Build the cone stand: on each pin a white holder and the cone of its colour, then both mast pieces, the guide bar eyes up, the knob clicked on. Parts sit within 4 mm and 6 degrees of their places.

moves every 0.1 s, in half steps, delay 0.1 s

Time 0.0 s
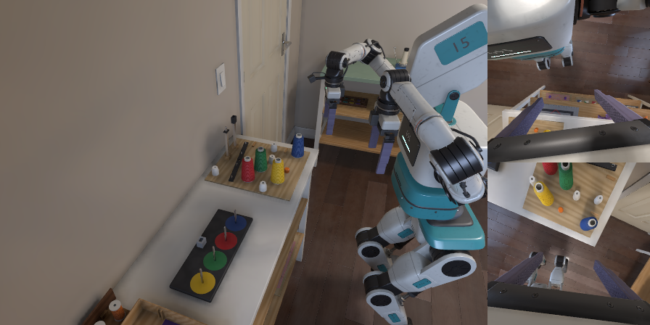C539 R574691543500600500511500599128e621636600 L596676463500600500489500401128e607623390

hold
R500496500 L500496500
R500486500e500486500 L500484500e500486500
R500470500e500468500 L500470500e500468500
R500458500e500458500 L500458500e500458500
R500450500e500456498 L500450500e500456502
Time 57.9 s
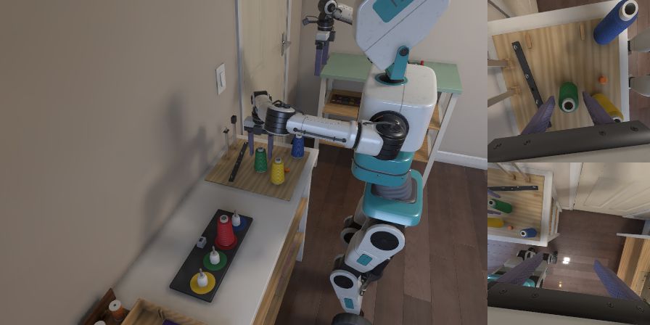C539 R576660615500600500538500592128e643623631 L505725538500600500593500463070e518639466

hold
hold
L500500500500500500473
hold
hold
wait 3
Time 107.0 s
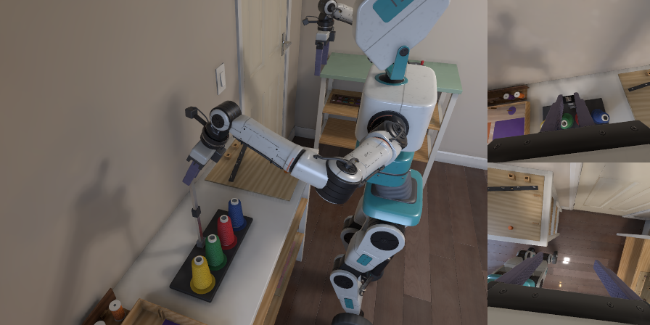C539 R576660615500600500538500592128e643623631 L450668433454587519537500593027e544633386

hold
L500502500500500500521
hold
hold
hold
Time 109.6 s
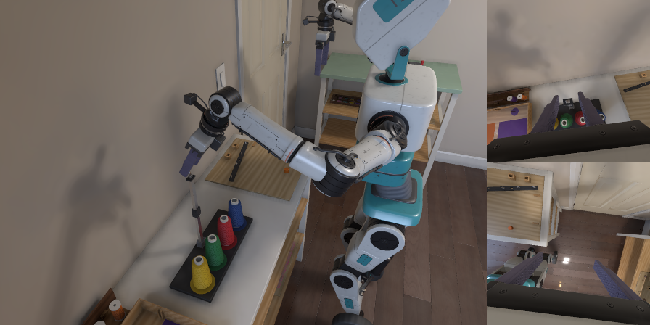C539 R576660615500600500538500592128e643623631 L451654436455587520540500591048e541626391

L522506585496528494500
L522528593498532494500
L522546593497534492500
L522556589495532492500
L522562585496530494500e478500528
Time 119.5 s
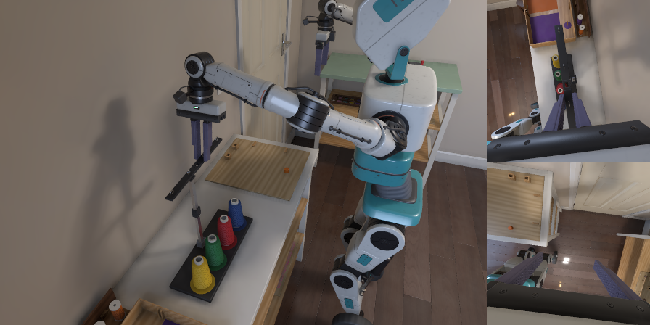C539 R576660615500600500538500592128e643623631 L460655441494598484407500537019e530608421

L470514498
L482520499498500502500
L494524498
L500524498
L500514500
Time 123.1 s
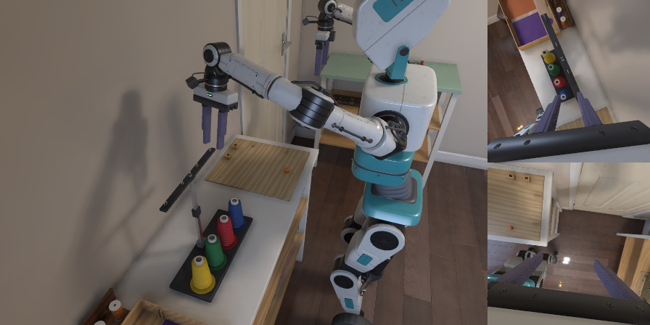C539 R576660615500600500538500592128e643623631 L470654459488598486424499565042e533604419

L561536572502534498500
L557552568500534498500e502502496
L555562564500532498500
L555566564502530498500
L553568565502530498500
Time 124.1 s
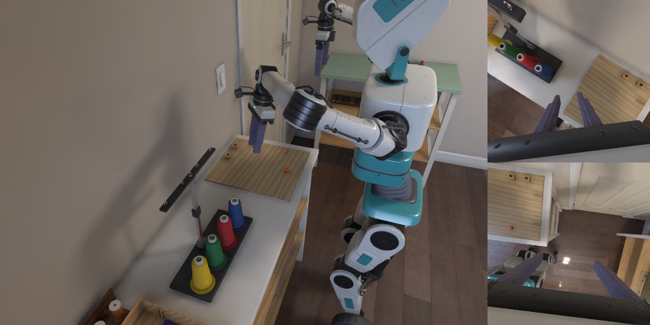C539 R576660615500600500538500592128e643623631 L501686496483598495474501597042e528608426

L554566562502532500500e481512547
L554566562502532500500e482516553
L555566564502530498500
L555566564500530498500
L555566564500532500500
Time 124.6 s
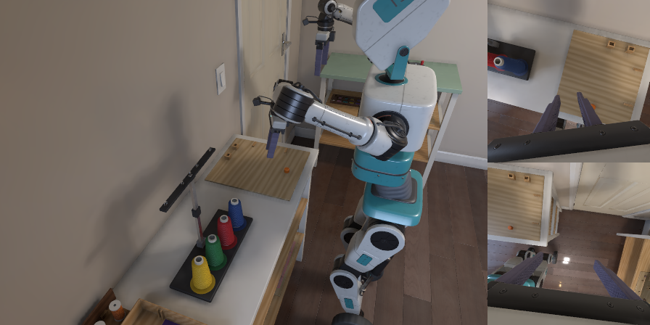C539 R576660615500600500538500592128e643623631 L516704513483598500503501600042e523613442

L555566564502532500500
L555566564502530500500
L552568563502530500500
L548568557502528500500e501534572
L533560540502520500500
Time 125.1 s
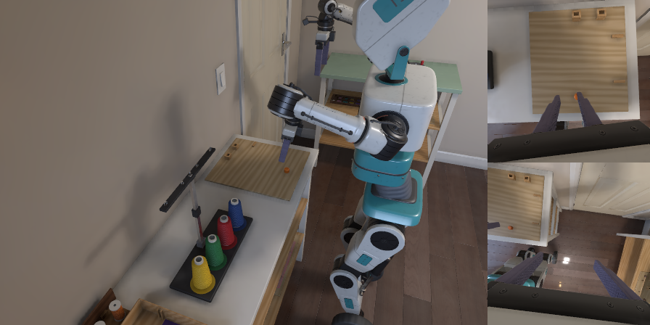C539 R576660615500600500538500592128e643623631 L530723530483598505531500595042e521622463

L520546523500510500500
L509526509500504500500
L502508502
hold
hold
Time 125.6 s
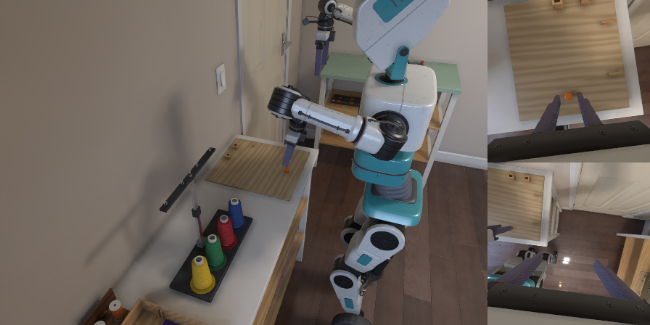C539 R576660615500600500538500592128e643623631 L533729533483598506536500593042e521625468

hold
hold
L500522498
L500544498
L500554498
L500550500
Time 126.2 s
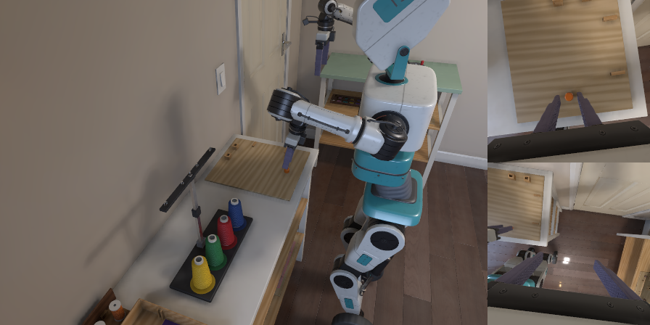C539 R576660615500600500538500592128e643623631 L533735533484598506536500593042e520630470

L502530500
hold
L498500500502500500500
hold
hold
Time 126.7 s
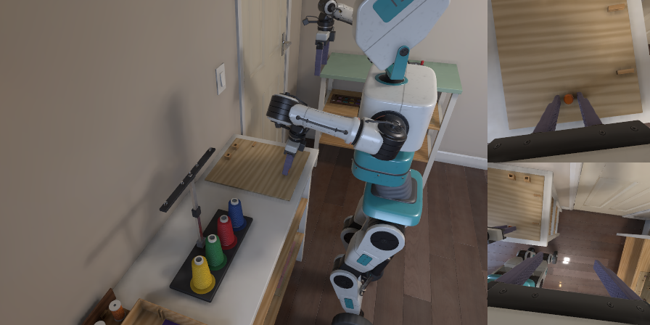C539 R576660615500600500538500592128e643623631 L533741533484598507536500593042e520633470

L500500500500500500460
L500500500500500500460
L500500500500500500460
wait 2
L500500500500500500472
hold
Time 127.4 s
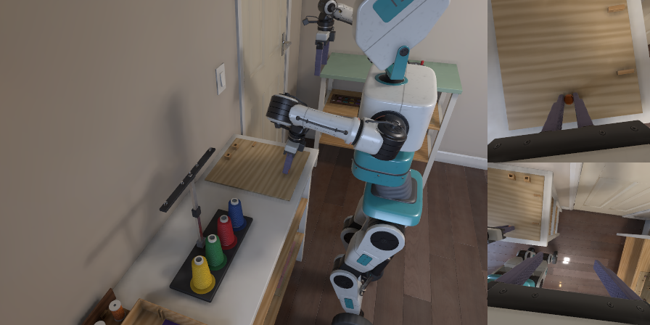C539 R576660615500600500538500592128e643623631 L533741533484598507536500593023e520633470

hold
L498478496
L491458489
L476442468e497456450
L460436447e497450428
L452434437
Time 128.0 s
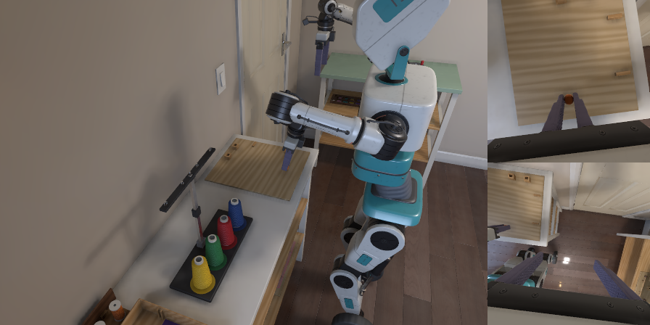C539 R576660615500600500538500592128e643623631 L529731528483598507536499593023e519624460

L447434433
L445434432
L447434431
L447436431
L447436431
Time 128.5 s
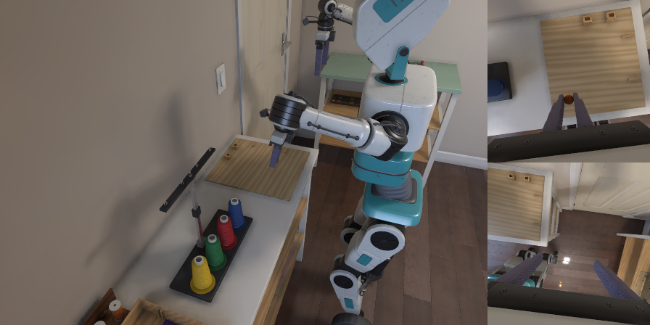C539 R576660615500600500538500592128e643623631 L515713510484598508536499593023e522617433

L445434432e527486422
L445434432e529486430
L447436431
L447436431
L445434434
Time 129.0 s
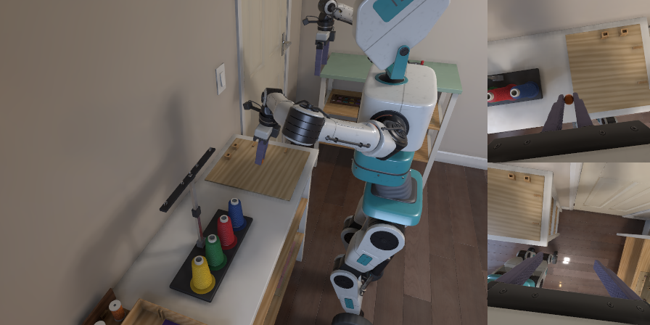C539 R576660615500600500538500592128e643623631 L501697493484598507536499593023e528615416

L445434434
L447436431
L447436431
L447434431e519494481
L447434431e515490489
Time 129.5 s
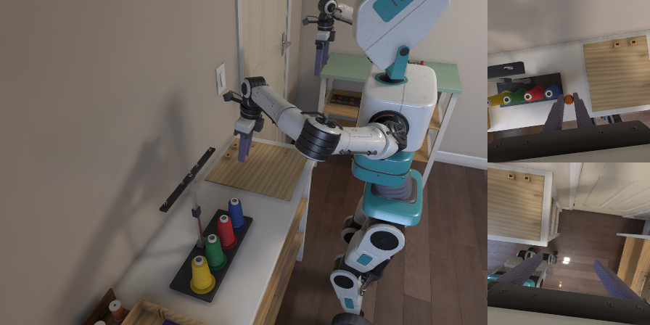C539 R576660615500600500538500592128e643623631 L485677472484598508536499593023e536616403

L445434434
L445436434
L445438432
L445440430
L443446426
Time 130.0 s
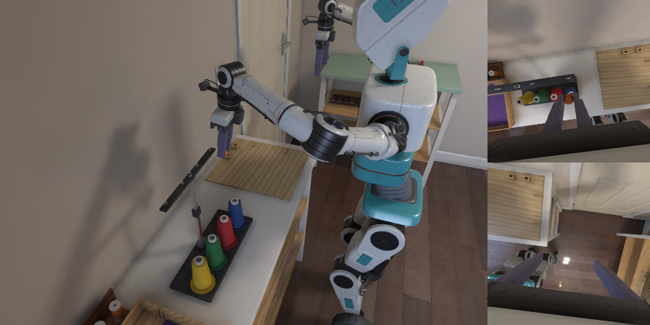C539 R576660615500600500538500592128e643623631 L471659453484598508536499593023e537614403

L441456424
L441472426
L445490434e484492529
L463512454
L480526477
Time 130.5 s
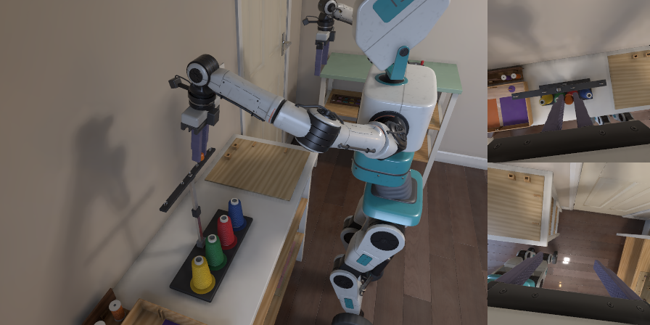C539 R576660615500600500538500592128e643623631 L456651434484598508536499593023e533612409

L491522491
hold
hold
hold
L486506501498500496500
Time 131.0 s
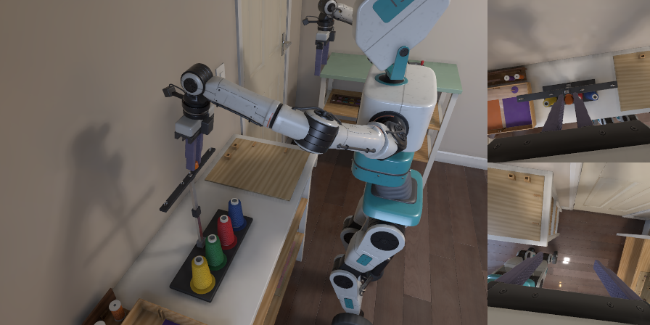C539 R576660615500600500538500592128e643623631 L454655432484598507536500593023e533614408

L476514500497500492500
L480522501498500494500
L492524501
L498522498
L500522498
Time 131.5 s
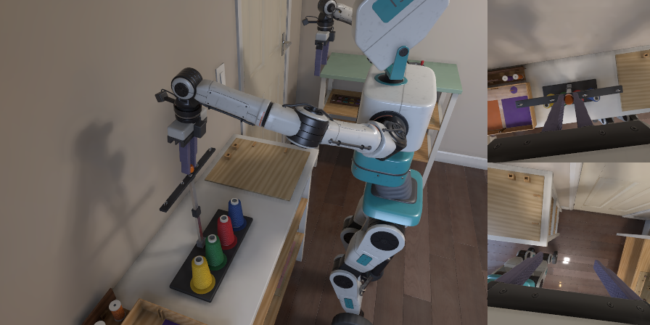C539 R576660615500600500538500592128e643623631 L451659432487599505536500593023e529615413

L498524500
L498526500
L498532498
L496538496
L498540494
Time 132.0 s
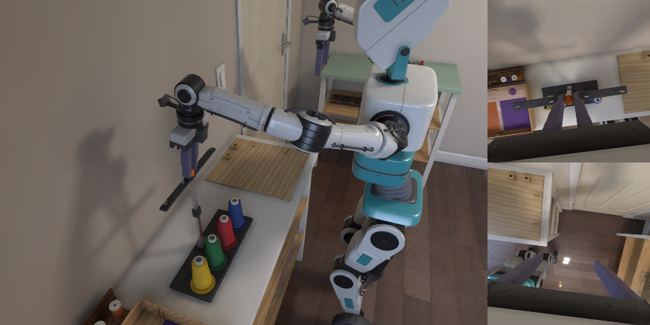C539 R577660615500600500538500592128e643623631 L451662433485599506537500593023e530616411

L497538492
hold
hold
L500522494
L500510494
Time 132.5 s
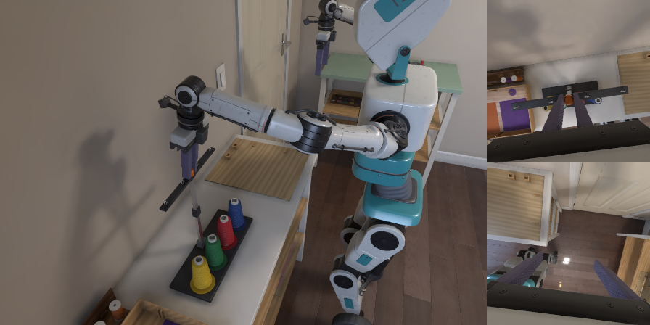C539 R577660615500600500538500592128e643623631 L450663433485599506537500593023e530617411

L502498496
L504488498
L502486500
L502490502
hold
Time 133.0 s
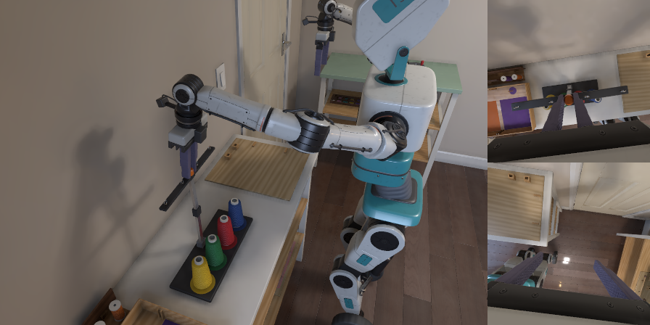C539 R576660615500600500538500592128e643623631 L451661432487599506536500593023e529616412

hold
L502506500
L502512500500502498500
hold
hold
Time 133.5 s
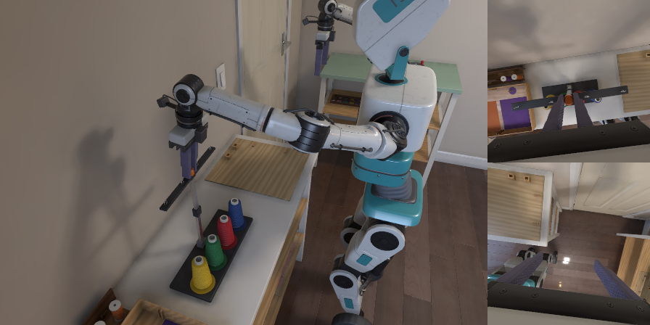C539 R576660615500600500538500592128e643623631 L451663432487599506537500593023e529617412

hold
hold
hold
L500500500500500500517
hold
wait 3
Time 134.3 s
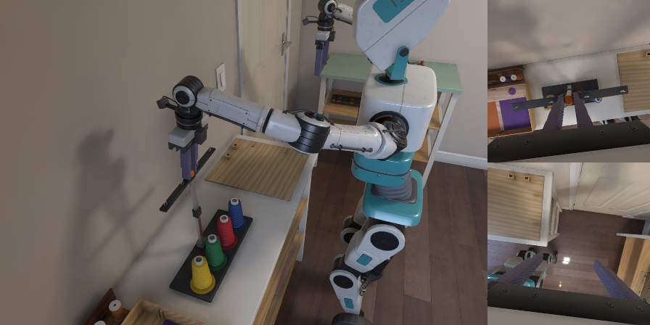C539 R576660615500600500538500592128e643623631 L451663432487599506537499593040e529617412

hold
hold
hold
L500482500
L502464500
L514454503
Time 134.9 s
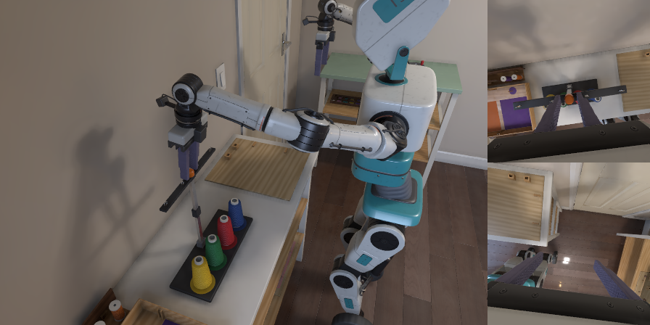C539 R576660615500600500538500592128e643623631 L451659432487599506537499593040e529615413

L530456502
L552468504
L575484507e544492435
L587490508
L589490510
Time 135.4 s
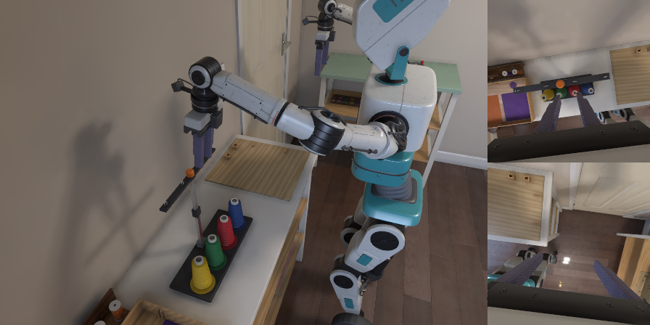C539 R576660615500600500538500592128e643623631 L466651434487599505537500593040e539613401

L573494507500500498500
L550496505
L526498502
hold
hold
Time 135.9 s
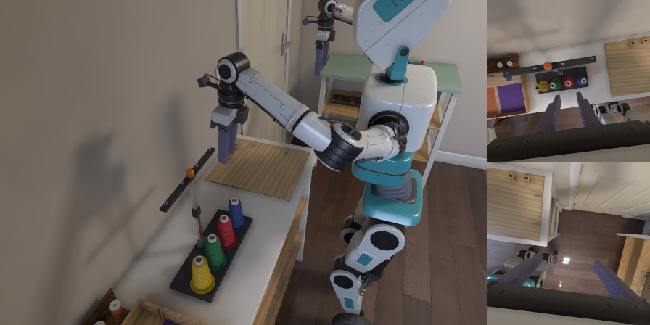C539 R576660615500600500538500592128e643623631 L478650435487599505537500593040e544615394

hold
hold
hold
hold
hold
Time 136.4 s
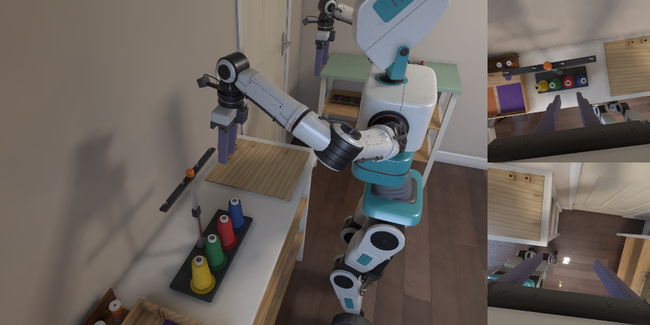C539 R576660615500600500538500592128e643623631 L478650435487599505537500593040e544615394

hold
hold
hold
hold
hold
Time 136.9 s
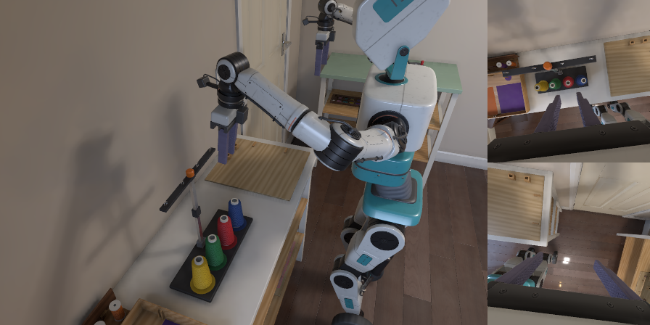C539 R576660615500600500538500592128e643623631 L478650435487599505537500593040e544615394

done
